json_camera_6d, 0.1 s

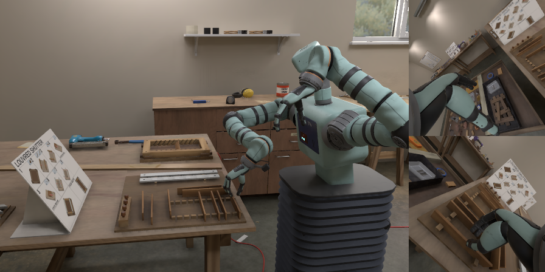R 114 217 1311, 0 96 28, -99 4 -12, 14, tips 13 26 105, 20 53 106, 6 53 105. L 242 -32 978, 1 96 28, 89 -14 44, 81, tips 13 10 103, 18 -89 104, 3 -90 105. Base. Camera 1441, 0 -96 -28
{"right": {"position": [0.114, 0.217, 1.311], "rotation": [0.126, 0.282, -0.951, -0.992, 0.036, -0.121], "gripper": 0.014, "thumb": [0.013, 0.026, 0.105], "index": [0.020, 0.053, 0.106], "middle": [0.006, 0.053, 0.105]}, "left": {"position": [0.242, -0.032, 0.978], "rotation": [-0.461, -0.246, 0.852, 0.887, -0.136, 0.441], "gripper": 0.081, "thumb": [0.013, 0.010, 0.103], "index": [0.018, -0.089, 0.104], "middle": [0.003, -0.090, 0.105]}, "base": [0.000, 0.000, 0.000]}

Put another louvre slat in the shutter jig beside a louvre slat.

{"right": {"position": [0.114, 0.219, 1.312], "rotation": [0.128, 0.279, -0.952, -0.992, 0.034, -0.123], "gripper": 0.014, "thumb": [0.013, 0.026, 0.105], "index": [0.020, 0.052, 0.105], "middle": [0.006, 0.053, 0.105]}, "left": {"position": [0.242, -0.032, 0.978], "rotation": [-0.462, -0.246, 0.852, 0.887, -0.135, 0.441], "gripper": 0.081, "thumb": [0.013, 0.010, 0.103], "index": [0.018, -0.089, 0.104], "middle": [0.003, -0.090, 0.105]}, "base": [0.000, 0.000, 0.000]}
